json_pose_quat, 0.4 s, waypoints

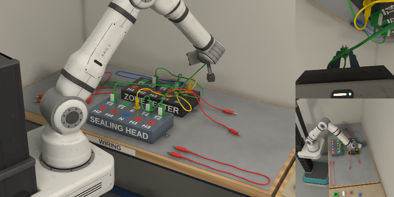R 705 29 176, 57 69 -44, -82 53 -22, 24. Base. Camera -632 -1001 805, 65 63 -43, 70 -71 2
{"arm": {"position": [0.705, 0.029, 0.176], "rotation": [0.503, -0.454, 0.717, 0.164], "gripper": 0.024}, "base": [0.000, 0.000, 0.000]}

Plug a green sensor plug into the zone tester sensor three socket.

{"arm": {"position": [0.671, 0.069, 0.185], "rotation": [0.388, -0.614, 0.650, 0.223], "gripper": 0.001}}
